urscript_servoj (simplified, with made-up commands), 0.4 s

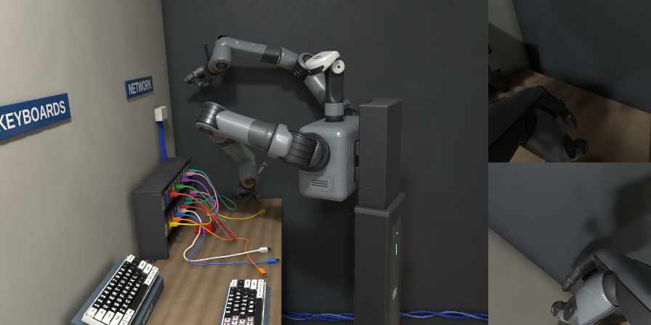R joints 138 42 -107 62 -93 73 -29, 705 -31 558, 84 35 -42, 26 -93 -27, 9, tips 26 28 124, 25 64 125, 6 44 75, -13 40 67. L joints 107 43 -114 117 -147 29 -40, 446 -80 57, -15 -52 -84, -98 19 5, 9, tips 26 -28 124, 25 -64 125, 6 -43 75, -13 -40 67. Torso joints 606. Base. Camera -502 1408 674, 54 -81 -25, -84 -54 -5
right: servoj([2.4121, 0.7297, -1.8627, 1.0773, -1.6164, 1.2787, -0.5037])
right: rq_move(230)
right: set_thumb([0.026, 0.028, 0.124])
right: set_index([0.025, 0.064, 0.125])
right: set_middle([0.006, 0.044, 0.075])
right: set_ring([-0.013, 0.040, 0.067])
left: servoj([1.8621, 0.7442, -1.9827, 2.0350, -2.5700, 0.5018, -0.7013])
left: rq_move(230)
left: set_thumb([0.026, -0.028, 0.124])
left: set_index([0.025, -0.064, 0.125])
left: set_middle([0.006, -0.043, 0.075])
left: set_ring([-0.013, -0.040, 0.067])
set_torso([0.606])
set_base([0.000, 0.000, 0.0000])

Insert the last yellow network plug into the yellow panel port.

right: rq_move(229)
right: set_thumb([0.025, 0.028, 0.124])
right: set_ring([-0.013, 0.041, 0.067])
left: servoj([1.7357, 0.7822, -1.9371, 2.1443, -2.7100, 0.6345, -0.6616])
set_base([0.000, 0.000, 0.0002])
